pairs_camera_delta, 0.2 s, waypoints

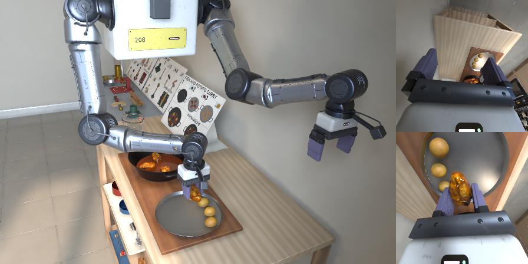R -17 200 1084, -4 89 44, -88 17 -44, 38. L 341 47 834, -4 89 45, -90 16 -41, 94. Base. Camera 786, 5 -89 -45

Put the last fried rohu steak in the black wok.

R: position x=+0 y=-1 z=+0 rotation rx=+0.4 ry=-0.1 rz=-0.4 grip=-3 | L: position x=+0 y=+0 z=+0 | base forward=+0 left=+0 turn_left=+0.0
